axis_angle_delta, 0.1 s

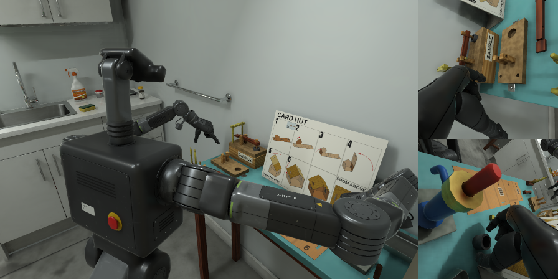R 387 -550 28, 25 5 -97, -22 98 0, 28, tips 15 17 124, 15 77 125, 6 43 74, -10 40 66, -22 39 60. L 625 101 101, 33 10 -94, -27 96 0, 72, tips 15 12 123, 15 -106 124, 6 -43 74, -10 -40 66, -21 -39 59. Base. Camera -357 -504 623, 78 47 -41, 50 -87 -5

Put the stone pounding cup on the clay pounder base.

right position: 0.0 0.0 0.0; gripper: 2.0; thumb: 0.0 0.6 0.0; index: 0.0 -0.5 0.0; middle: 0.0 0.0 0.0; little: 0.0 0.0 0.0
left position: 0.0 0.0 0.0; thumb: 0.0 0.0 0.0; index: 0.0 0.0 0.0; middle: 0.0 0.0 0.0; ring: 0.0 0.0 0.0; little: 0.1 0.0 0.0
base: 0.0 0.0 0.0
